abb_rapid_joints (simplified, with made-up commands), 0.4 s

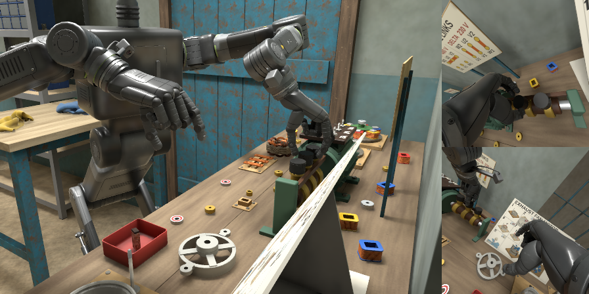R joints 71 56 -53 114 -109 57 -154, 513 -152 240, 18 28 -94, 82 48 31, 51, tips 15 2 124, 15 91 126, 6 44 74, -10 41 66, -22 39 60. L joints 107 27 -106 93 66 -92 111, 560 156 164, 0 0 -100, -72 -70 0, 36, tips 15 -21 124, 24 -73 126, 6 -72 126, -10 -40 66, -21 -39 59. Torso joints 269. Camera 1002 -451 414, -74 60 -32, 63 78 1
T_ROB_R: MoveAbsJ [71.0,55.8,-53.3,114.3,-108.9,57.4,-153.5], v10, fine, tool0;
T_ROB_R: g_MoveTo 50.8;
T_ROB_R: Set_thumb [14.5,1.7,124.3];
T_ROB_R: Set_index [14.5,91.1,125.8];
T_ROB_R: Set_middle [6.4,43.8,74.1];
T_ROB_R: Set_ring [-9.9,40.7,65.5];
T_ROB_R: Set_little [-21.6,38.6,59.7];
T_ROB_L: MoveAbsJ [106.9,26.7,-106.4,93.1,66.4,-91.6,110.7], v10, fine, tool0;
T_ROB_L: g_MoveTo 36.3;
T_ROB_L: Set_thumb [15.2,-20.9,124.2];
T_ROB_L: Set_index [23.8,-72.7,125.7];
T_ROB_L: Set_middle [6.3,-71.9,125.5];
T_ROB_L: Set_ring [-9.8,-40.2,66.1];
T_ROB_L: Set_little [-21.1,-39.5,59.2];
Set_torso [268.8];

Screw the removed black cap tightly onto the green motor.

T_ROB_R: MoveAbsJ [70.6,55.9,-53.5,114.3,-109.2,57.1,-153.5], v10, fine, tool0;
T_ROB_R: g_MoveTo 51.2;
T_ROB_R: Set_thumb [14.6,1.2,124.3];
T_ROB_R: Set_index [14.6,91.3,125.8];
T_ROB_R: Set_middle [6.4,43.8,74.2];
T_ROB_R: Set_ring [-10.0,40.7,64.9];
T_ROB_R: Set_little [-21.4,38.6,59.8];
T_ROB_L: MoveAbsJ [104.9,10.6,-110.0,63.6,88.2,-110.5,145.6], v300, fine, tool0;
T_ROB_L: g_MoveTo 36.4;
T_ROB_L: Set_thumb [15.0,-20.8,124.2];
T_ROB_L: Set_index [23.8,-72.6,125.7];
T_ROB_L: Set_middle [6.3,-71.8,125.6];
T_ROB_L: Set_ring [-9.8,-40.1,65.6];
T_ROB_L: Set_little [-20.8,-39.5,59.2];
Set_torso [271.1];
